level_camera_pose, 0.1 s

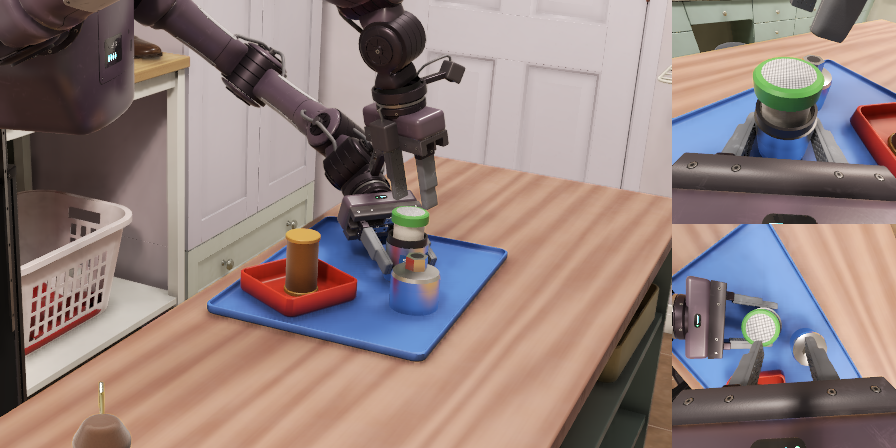R 125 451 1366, 21 98 8, 61 -6 -79, 48. L 126 559 1397, 38 39 -84, -91 0 -42, 58. Base. Camera 591, 2 34 94, 100 -5 0
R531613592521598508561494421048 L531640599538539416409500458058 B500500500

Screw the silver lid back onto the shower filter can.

R532613587515599507573494432048 L531639599538539416409500458048
